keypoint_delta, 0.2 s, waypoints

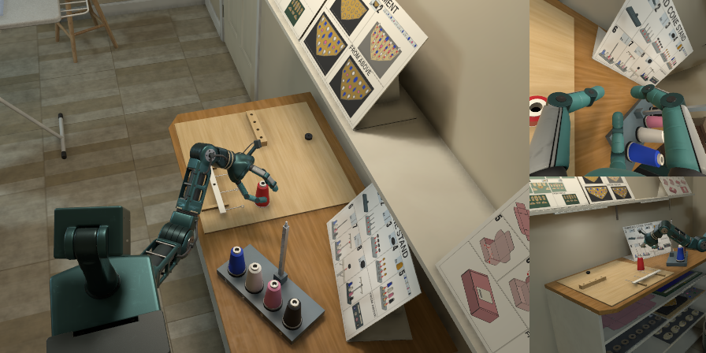R 62 1269 1099, 79 50 -36, -23 -30 -93, 46, tips 0 -32 152, 27 16 152, -27 15 152. Base. Camera 1440, 3 74 67, 100 -4 0

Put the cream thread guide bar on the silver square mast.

R489486524479531524497525514i500501500m500500500 B500500500
